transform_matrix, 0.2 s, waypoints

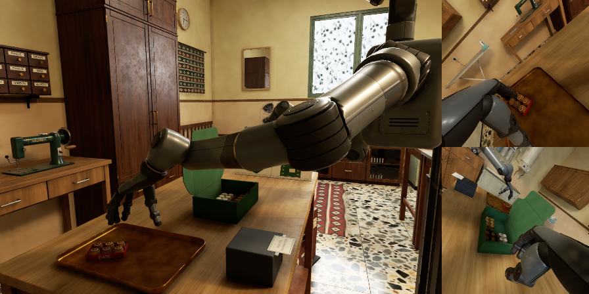R 515 -275 170, 9 14 -99, 52 84 17, 28, tips 17 24 124, 26 69 125, 6 69 124, -15 69 121. L 639 369 106, -2 6 -100, -99 -11 2, 95, tips 17 10 122, 28 -99 126, 6 -104 124, -18 -104 121. Camera 149 899 400, 42 -89 -15, -91 -42 -1
right matrix: -0.847 0.523 0.091 0.515 0.531 0.835 0.142 -0.275 -0.001 0.168 -0.986 0.170; gripper: 0.028; thumb: 0.017 0.024 0.124; index: 0.026 0.069 0.125; middle: 0.006 0.069 0.124; ring: -0.015 0.069 0.121
left matrix: 0.109 -0.994 -0.022 0.639 -0.992 -0.110 0.062 0.369 -0.064 0.015 -0.998 0.106; gripper: 0.095; thumb: 0.017 0.010 0.122; index: 0.028 -0.099 0.126; middle: 0.006 -0.104 0.124; ring: -0.018 -0.104 0.121

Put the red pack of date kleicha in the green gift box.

right matrix: -0.847 0.523 0.090 0.515 0.531 0.835 0.143 -0.275 0.000 0.169 -0.986 0.170; index: 0.026 0.070 0.124; middle: 0.006 0.070 0.125
left matrix: 0.346 -0.938 -0.033 0.683 -0.935 -0.348 0.063 0.386 -0.071 0.009 -0.997 0.101; index: 0.029 -0.103 0.124; ring: -0.018 -0.103 0.121
